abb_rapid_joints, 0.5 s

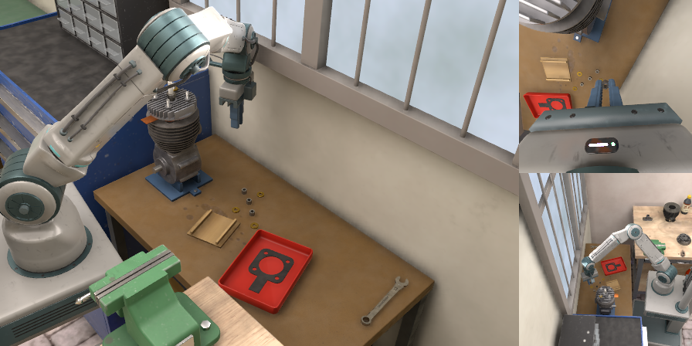R joints 28 45 59 96 -41 64 -82, 577 110 199, 0 1 -100, 82 58 0, 12. Torso joints 502. Base. Camera -38 -881 943, 45 65 -61, 83 -56 2
MoveAbsJ [27.6,44.6,59.1,96.1,-41.3,63.9,-81.9], vmax, fine, tool0;
g_MoveTo 11.6;
Set_torso [501.9];
Set_base [0.0,0.0,0.0];

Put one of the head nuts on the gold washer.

MoveAbsJ [28.7,37.5,68.4,94.1,-35.5,73.4,-89.6], vmax, fine, tool0;
g_MoveTo 0.0;
Set_torso [500.8];
